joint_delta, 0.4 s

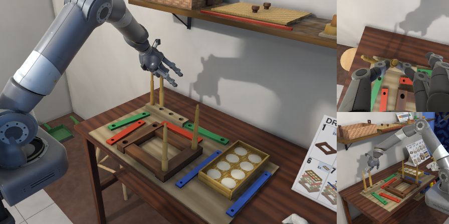R joints 18 38 39 94 -69 35 128, 787 113 234, 57 2 -82, 12 -99 6, 9, tips 0 -18 176, 30 94 176, 0 14 178, -30 95 177. Torso joints 752. Camera -133 -742 786, 64 56 -52, 66 -75 2

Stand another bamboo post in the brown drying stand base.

R564430522585538466494491t500508496i500501500m500487495r500500500
